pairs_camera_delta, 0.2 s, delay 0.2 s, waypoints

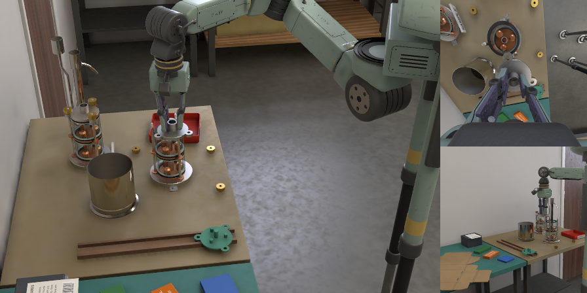R -113 -59 1516, 1 83 56, 100 5 -8, 21. Base. Camera 1026, 0 -82 -57

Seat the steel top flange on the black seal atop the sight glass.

position x=-14 y=-33 z=+62 rotation rx=+0.3 ry=+23.2 rz=+15.8 grip=-9 | base forward=-1 left=+0 turn_left=+0.0
